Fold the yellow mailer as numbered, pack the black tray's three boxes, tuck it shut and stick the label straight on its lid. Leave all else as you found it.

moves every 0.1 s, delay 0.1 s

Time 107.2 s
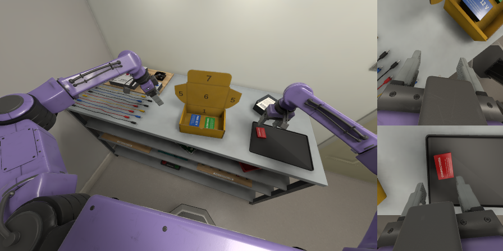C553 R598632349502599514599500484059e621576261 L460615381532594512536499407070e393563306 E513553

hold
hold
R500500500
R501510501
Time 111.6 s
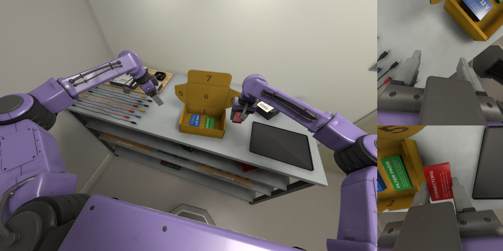C553 R553628360503599513598500481043e600572284 L460616381532594512536499407070e394563306 E513553

R437505516e452501526
R442509515e452506522
R454520512
R467531509
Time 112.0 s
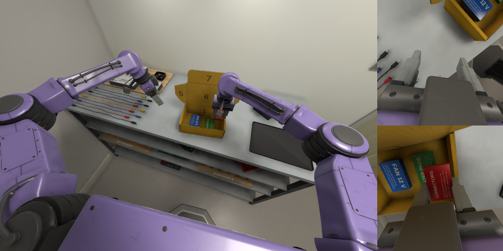C553 R532633366503599513598500481043e584574292 L461616381532594512536499407070e394563306 E513553

R481541507
R491546505
R498542503e491522501
R500533501e496519499
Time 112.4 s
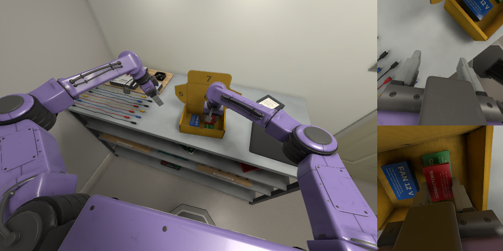C553 R528646367503599513598500481043e577580294 L460616381532594512536499407070e394563306 E513553

R501520500
R500509500500500500519
hold
hold
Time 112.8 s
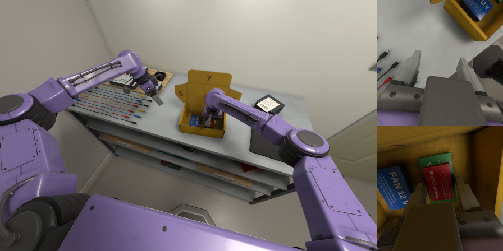C553 R528650368503599513598500481062e576583293 L460615381532594512536499407070e394563306 E513553

hold
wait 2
R501478496
R503457493
R508443491501497500500e522473496
